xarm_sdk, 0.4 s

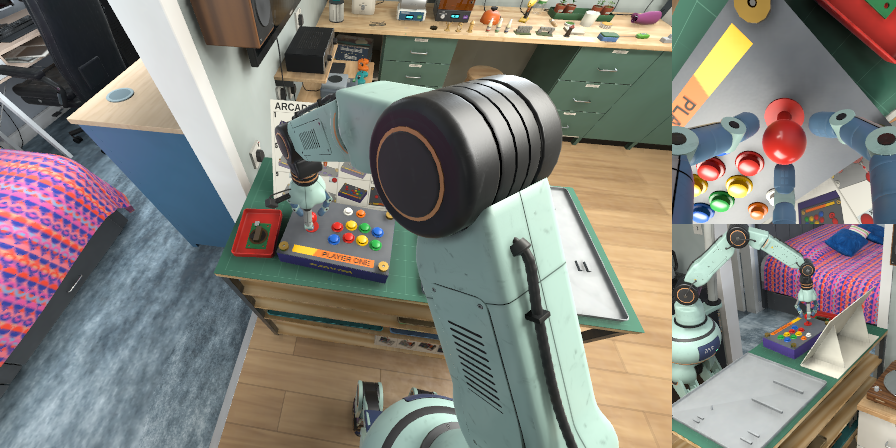R 438 341 108, 0 0 -100, 99 16 0, 44, tips 0 -30 146, 26 15 146, -26 15 146. Base. Camera 43 219 673, 56 7 -83, 13 -99 0
arm.set_servo_cartesian([437.7, 341.2, 107.8, 180.0, -0.1, 99.0])
arm.set_gripper_position(264)
arm.move_thumb(0.0, -30.1, 146.4)
arm.move_index(26.3, 15.0, 146.3)
arm.move_middle(-25.6, 15.3, 146.2)
base.move(0.0, 0.0, 0.0)

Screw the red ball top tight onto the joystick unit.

arm.set_servo_cartesian([437.7, 341.2, 107.8, 179.9, -0.1, 154.9])
arm.move_thumb(0.0, -30.8, 146.4)
arm.move_index(25.9, 14.5, 146.2)
arm.move_middle(-25.7, 15.3, 146.2)
